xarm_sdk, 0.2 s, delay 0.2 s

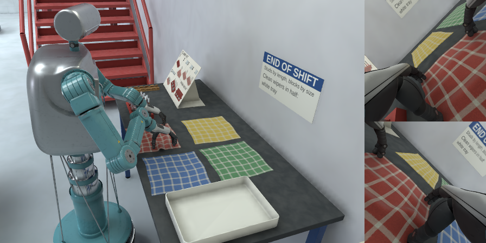R 412 -93 17, 7 0 -100, 100 -2 7, 88, tips 15 -6 124, 21 97 125, 5 96 126. L 416 116 17, 7 0 -100, -100 2 -7, 89, tips 15 6 124, 21 -97 125, 4 -97 125. Base. Camera 105 -1269 834, 28 83 -49, 95 -31 2
right.set_servo_cartesian([412.2, -92.7, 17.0, 175.8, 0.0, 89.0])
right.set_gripper_position(778)
right.move_thumb(15.3, -6.4, 123.7)
right.move_index(21.0, 96.7, 124.9)
right.move_middle(4.5, 96.4, 125.7)
left.set_servo_cartesian([415.8, 116.4, 17.0, -175.7, 0.0, -91.2])
left.set_gripper_position(784)
left.move_thumb(15.2, 6.4, 123.7)
left.move_index(21.3, -97.5, 125.0)
left.move_middle(4.3, -96.6, 125.1)
base.move(0.0, 0.0, 0.0)

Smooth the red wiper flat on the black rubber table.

right.set_servo_cartesian([424.5, -93.1, 16.0, 175.3, 0.0, 89.0])
right.set_gripper_position(625)
right.move_thumb(15.3, 2.3, 125.1)
right.move_index(21.4, 97.4, 125.4)
right.move_middle(4.6, 96.6, 125.7)
left.set_servo_cartesian([428.8, 116.2, 15.6, -175.2, 0.0, -91.1])
left.set_gripper_position(649)
left.move_thumb(16.4, -3.0, 125.8)
left.move_index(22.1, -97.9, 124.3)
left.move_middle(4.4, -96.9, 125.1)
base.move(0.0, 0.1, 0.0)
